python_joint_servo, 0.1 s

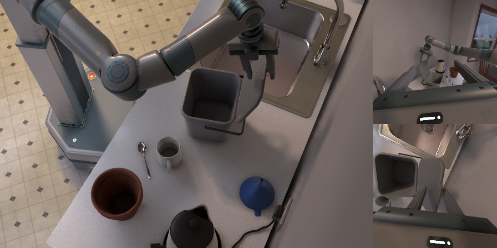R joints 85 45 -66 81 -106 96 -53, 754 -370 330, 27 -1 -96, 96 -8 27, 54. L joints 45 24 -8 126 -87 72 1, 538 54 515, 21 -98 -7, -96 -22 18, 128. Torso joints 885. Camera 644 -1118 1390, -7 47 -88, 99 12 -2
right.servo_j([1.483, 0.779, -1.155, 1.411, -1.858, 1.681, -0.929])
right.gripper.move(0.054)
left.servo_j([0.780, 0.420, -0.131, 2.193, -1.521, 1.256, 0.014])
left.gripper.move(0.128)
torso.move(0.885)

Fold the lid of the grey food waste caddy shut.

right.servo_j([1.478, 0.830, -1.141, 1.525, -1.833, 1.709, -0.866])
left.servo_j([0.780, 0.421, -0.131, 2.194, -1.521, 1.255, 0.015])
